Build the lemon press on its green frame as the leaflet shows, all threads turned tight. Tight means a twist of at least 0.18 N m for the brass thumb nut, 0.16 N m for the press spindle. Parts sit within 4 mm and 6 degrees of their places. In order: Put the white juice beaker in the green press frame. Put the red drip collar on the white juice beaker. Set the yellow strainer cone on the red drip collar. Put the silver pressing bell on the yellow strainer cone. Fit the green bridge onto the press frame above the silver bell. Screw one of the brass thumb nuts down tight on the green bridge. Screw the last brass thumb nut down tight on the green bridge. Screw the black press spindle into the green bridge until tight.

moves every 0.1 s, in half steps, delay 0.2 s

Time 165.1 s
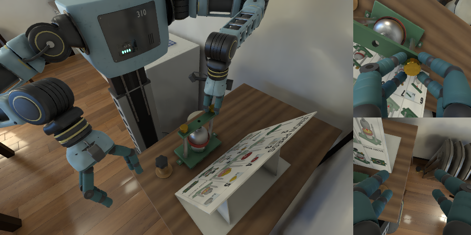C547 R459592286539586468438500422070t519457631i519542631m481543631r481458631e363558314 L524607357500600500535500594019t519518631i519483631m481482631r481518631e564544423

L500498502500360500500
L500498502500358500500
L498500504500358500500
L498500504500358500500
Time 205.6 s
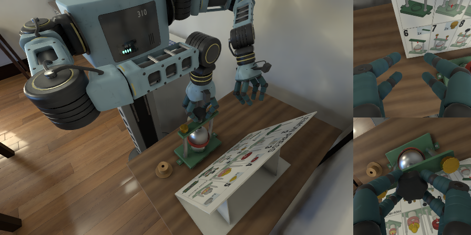C547 R511602346500600500596500527025t519479630i519520630m481520630r481479631e445546307 L561607365522587455410500456034t518525630i519475631m481475631r481525631e562546465

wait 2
R498496502500546500500
R498498502500590500500
R498498502500626500500
R498498502500638500500
R498498502500642498500e498514500
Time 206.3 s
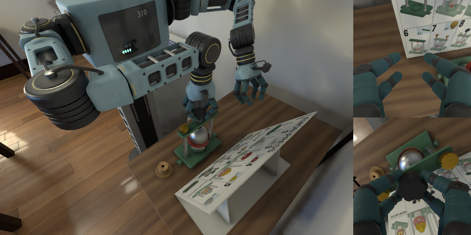C547 R511602346500600500600500508025t519479630i519520630m481520630r481479631e445546307 L561607365522587455410500456034t518525630i519475631m481475631r481525631e562546465

R498498502500644498500
R498498502500644498500
R498498502500644500500
R500498502502644500500
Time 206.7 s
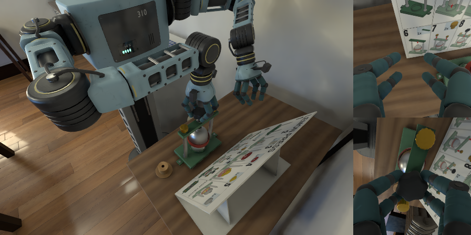C547 R511602346500600500576500435025t519479630i519520630m481520630r481479631e445548307 L561607365522587455410500456034t518525630i519475631m481475631r481525631e562546465

R500498502500644498500
R500498502500642498500
R500498502500642498500
R500498502500642498500
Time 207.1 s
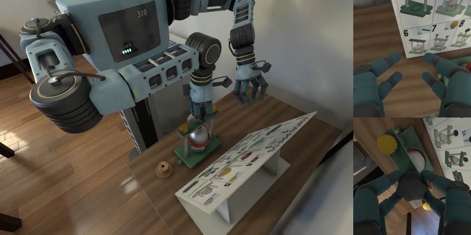C547 R510602346500600500505500400025t519479630i519520630m481520630r481479631e445549307 L561607365522587455410500456034t518525630i519475631m481475631r481525631e562546465

R500498502500644498500
R500498500500644500500
R500498500500644500500
R500498500500644498500
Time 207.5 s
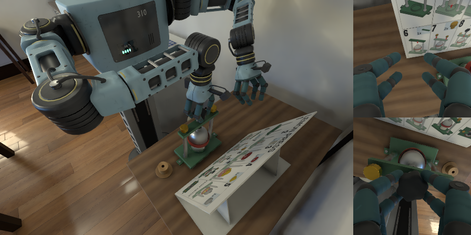C547 R510602346500600500431500427025t519479630i519521630m481520630r481479631e445551307 L561607365522587455410500456034t518525630i519475631m481475631r481525631e562546465

R500498500500644498500
R500498500500644498500
R500498500500644500500
R500498500500644500500
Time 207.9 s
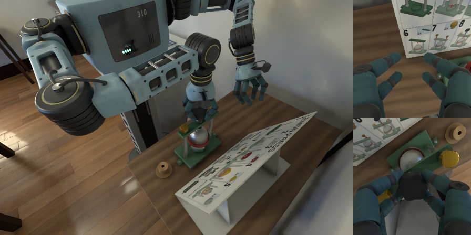C547 R510603346500600500400500500025t519480630i519521630m481520630r481479631e445552308 L561607365522587455410500456034t518525630i519475631m481475631r481525631e562546465

R500498500500642500500
R500498500500642498500
R498498500500644498500
R498498500500644498500
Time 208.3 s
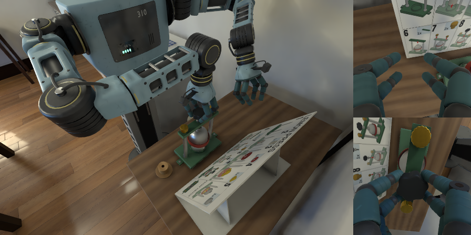C547 R510603346500600500431500572025t519480630i519521630m481520630r481479631e445554308 L561607365522587455410500456034t518525630i519475631m481475631r481525631e562546465

R498498500500644500500
R500498500500644500500e500522506
R500498500500636500500t500510497i500484494m500484494r500517494
R498498500500598500500t500503499i500494498m500494498r500506498
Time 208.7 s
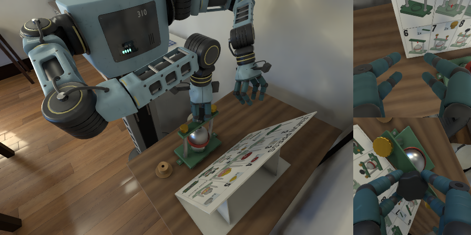C547 R510603346500600500505500600025t519479630i519521630m481520630r481479631e444557308 L561607365522587455410500456034t518525630i519475631m481475631r481525631e562546465

R498498500500554500500t500499500i500501500m500501500r500499500
Rt500497500i500503500m500503500r500497500
R498498500500506500500t500495500i500505500m500505500r500496500
Rt499493500i500508500m500509500r500493500
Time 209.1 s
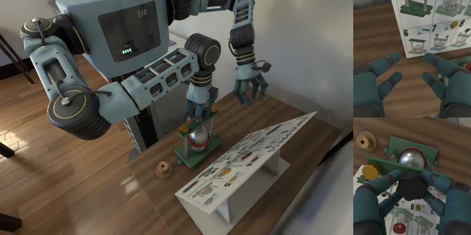C547 R511603346500600500561500579028t519478630i519522630m481521630r481478631e445559309 L561607366522587455410500456034t518525630i519475631m481475631r481525631e562546465

Rt499493500m500507500r500493500
Rt499496500r500496500
hold
hold
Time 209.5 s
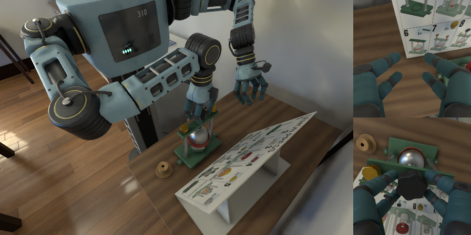C547 R511603346500600500564500577041t519471630i519528631m481528631r481472631e445560309 L561607365522587455410500456034t518525630i519475631m481475631r481525631e562546465

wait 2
R498500502500456500500
R498500502500412500500t500500501
R498498500500376500500
R496498500500364498500
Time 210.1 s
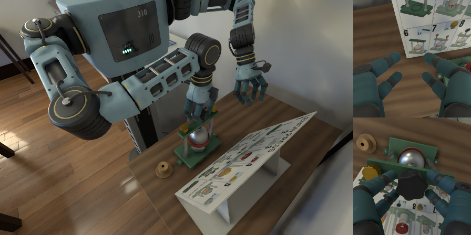C547 R511603346500600500560500580045t518470630i519530631m481530631r481470631e445559309 L561607365522587455410500456034t518525630i519475631m481475631r481525631e562546465

R496498500500360500500
R496498500498360500500
R498498500498360500500
R498500500500360500500
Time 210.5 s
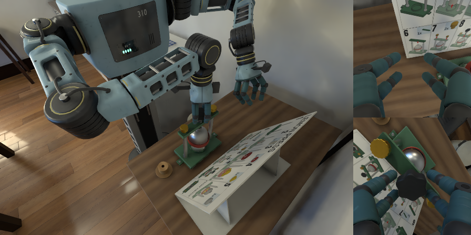C547 R511603346500600500492500600045t518470631i519530631m481530631r481470631e445557308 L561607365522587455410500456034t518525630i519475631m481475631r481525631e562546465

R496500500500360500500
R496498500500360500500
R496498500500358498500
R498498502500358500500
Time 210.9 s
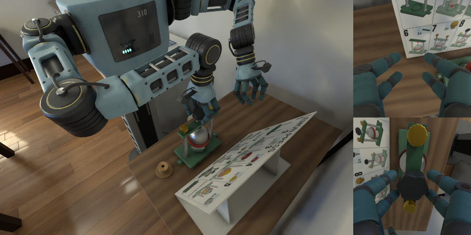C547 R511603346500600500423500564045t518470631i519530631m481530631r481470631e445554308 L561607366522587455410500456034t518525630i519475631m481475631r481525631e562546465

R498498500500358500500
R498500502500366500500
R496500500500404500500
hold
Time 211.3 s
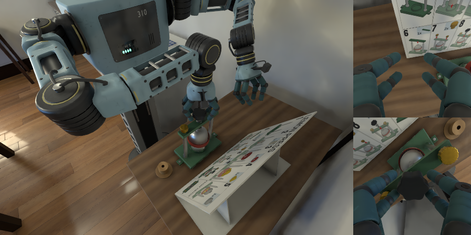C547 R511603346500600500401500489045t518470631i519530631m481530631r481470631e445552308 L561607365522587455410500456034t518525630i519475631m481475631r481525631e562546465

R496498500500480498500
Rt500507500i500495501m500495501r500505501
Rt500513500i500489501m500489501r500512501
R498498500500500500500t500513499i500489500m500489500r500512500
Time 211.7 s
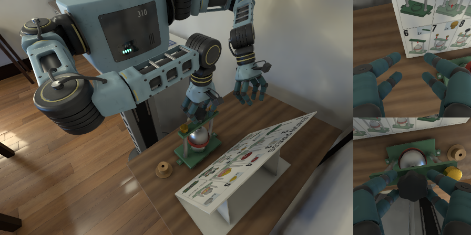C547 R511603346500600500413500450045t518470631i519530631m481530631r481470631e445551307 L561607365522587455410500456034t518525630i519475631m481475631r481525631e562546465

Rt500506500i500489500m500489500r500508500
Rt500502499i500498499m500497499r500503499
Rt500508497i500489496m500488496r500512496
Rt500514495i500480492m500479492r500521492
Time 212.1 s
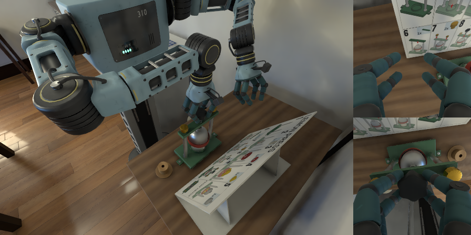C547 R511603346500600500414500449028t518479632i519523632m481523632r481478632e445551307 L561607366522587455410500456034t518525630i519475631m481475631r481525631e562546465

Rt500518493i500474489m500473489r500526488
Ri500475490r500525489
Rt500516494
R496498500
Rm500474489
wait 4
R496498500
hold
hold
R496498500500540500500
R496498500500580500500
R496498500500610500500
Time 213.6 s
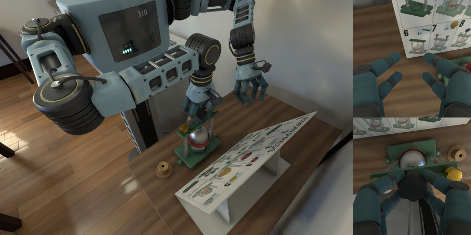C547 R511603346500600500414500450024t519481631i519521631m481522631r481480631e445551307 L561607366522587455410500456034t518525630i519475631m481475631r481525631e562546465

R496498500500620500500
R496498500500624500500
R496498502500624498500
R496498502500626498500
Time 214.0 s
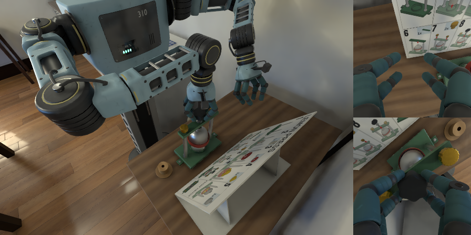C547 R511603346500600500400500506024t519481631i519521631m481522631r481480631e445552307 L561607365522587455410500456034t518525630i519475631m481475631r481525631e562546464

R496498502500626500500
R496498502500626500500
R496498502500624500500e502520506
R498498502500624500500
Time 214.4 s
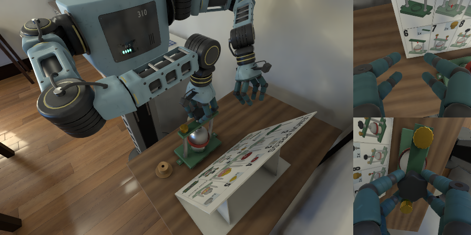C547 R511603346500600500428500570024t519481631i519521631m481522631r481480631e444554308 L561607365522587455410500456034t518525630i519475631m481475631r481525631e562546465

R498498502500618500500
R498498502500586500500
R498498502500550498500
hold
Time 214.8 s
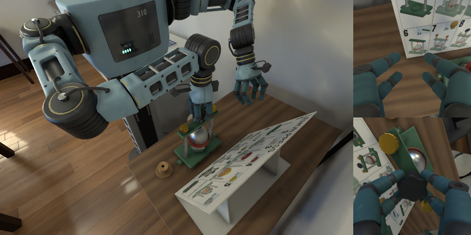C547 R510603346500600500488500599023t519481631i519520631m481522631r481481631e445557308 L561607365522587455410500456034t518525630i519475631m481475631r481525631e562546465

Ri501478491m501475490r501523490
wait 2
Rt500508498i501489496m501487496r501512496
Rt500501500i500500499m500501500r500501500
Rt500498500i500502500m500502500r500498500
Rt500496500i500504500m500504500r500496500
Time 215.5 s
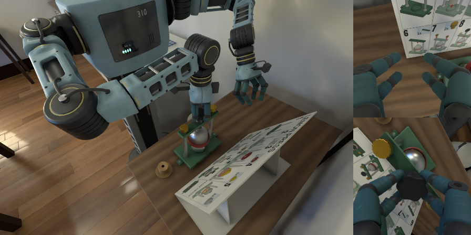C547 R510603346500600500499500600023t519481631i519520631m481521631r481481631e444557309 L561607365522587455410500456034t518525630i519475631m481475631r481525631e562546465

Rt500491500i500508500m500509500r500490500
Rt499491500i500509500m500507500r500490499
Ri500506500m500504500r500491499
Rt499498500i500502500r500497500
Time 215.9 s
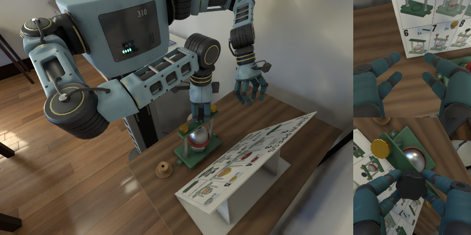C547 R511603346500600500502500600034t519475631i519525631m481526631r481476632e444557309 L561607366522587455410500456034t518525630i519475631m481475631r481525631e562546465

hold
Rr500502500
hold
Rr500501500
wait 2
R498492500
R498482500
R496462500
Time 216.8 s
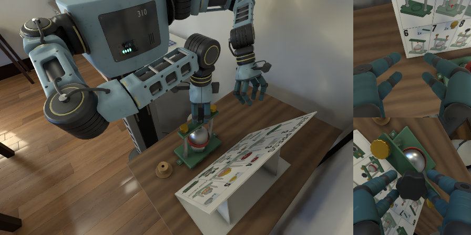C547 R511603346500600500502500600045t518470631i519530631m481530631r481470631e444557309 L561607365522587455410500456034t518525630i519475631m481475631r481525631e562546464

R494442498e504462494
R486428487498500496500e489444482
R477424471494500490500i500501500m500501500r500499500
R460438448489500482500
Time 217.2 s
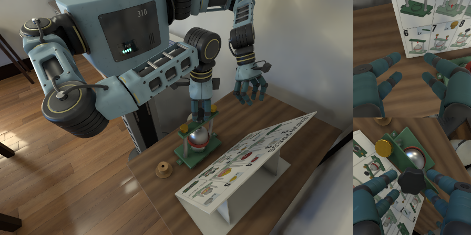C547 R510598346501600500502500600045t518470631i519530631m481530631r481470631e445555308 L561607365522587455410500456034t518525630i519475631m481475631r481525631e562546464

R445456426485500473500t500495500i500505500m500505500r500495500
R433478411481500467500
R428494403479500465500t500495500i500505500m500506500r500495500
R427504405479500465500t500496500i500505500m500505500r500495500
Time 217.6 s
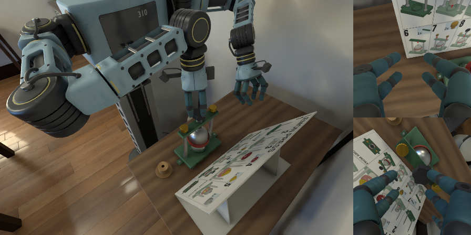C547 R506588339510599495503505600047t518469631i519531631m481531631r481469631e437548302 L561607366522587455410500456034t518525630i519475631m481475631r481525631e562547465

R433508409481500467500
R445508428485500475500
R458504446489500482500
R475502471492500490500
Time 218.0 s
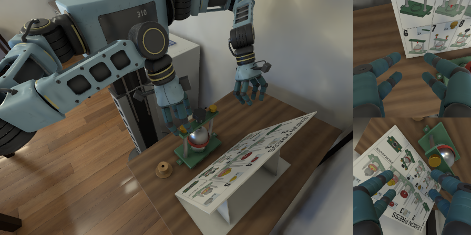C547 R495587323529594484505515599058t518463631i519537631m481537631r481463631e413549296 L561607365522587455410500456034t518525630i519475631m481475631r481525631e562547465

hold
hold
hold
hold
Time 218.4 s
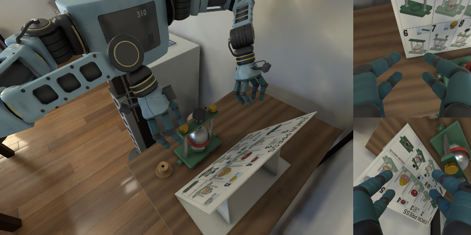C547 R490588316537590479506520598059t518463631i519538631m481537631r481462631e401550296 L561607365522587455410500456034t518525630i519475631m481475631r481525631e562547465

hold
hold
hold
R500500502
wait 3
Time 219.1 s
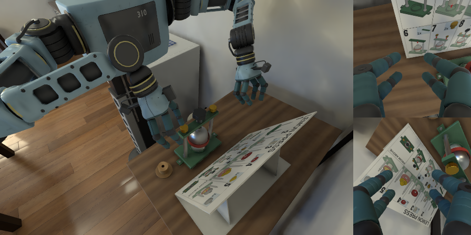C547 R490588316537590479506520598059t518463631i519538631m481537631r481462631e401550296 L561607365522587455410500456034t518525630i519475631m481475631r481525631e562547465

hold
hold
hold
hold
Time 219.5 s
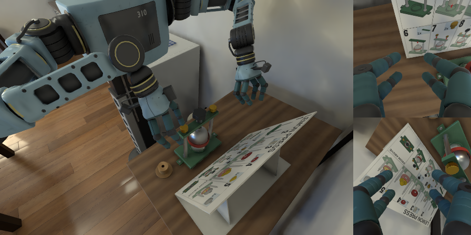C547 R490588316537591479506520598059t518463631i519538631m481537631r481462631e401550296 L561607365522587455410500456034t518525630i519475631m481475631r481525631e562547465

hold
hold
hold
hold
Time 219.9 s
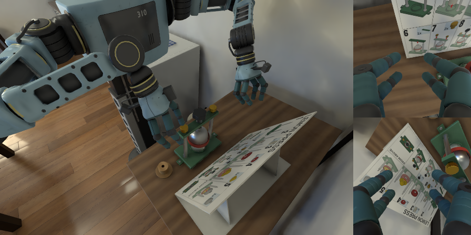C547 R490588316537591479506520598059t518463631i519538631m481537631r481462631e401550296 L561607365522587455410500456034t518525630i519475631m481475631r481525631e562547465

hold
hold
hold
hold
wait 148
done
